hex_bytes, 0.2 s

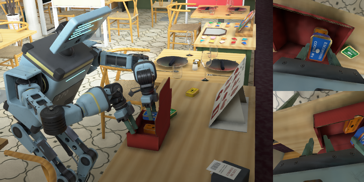R -43 811 1344, 42 89 -15, 31 1 95, 34. L 51 813 1481, 16 99 -5, 30 0 95, 57. Base. Camera 1692, -2 42 91, 100 4 0

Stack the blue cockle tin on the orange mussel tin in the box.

800800800800800800B0984380B9CE800800800885800800800
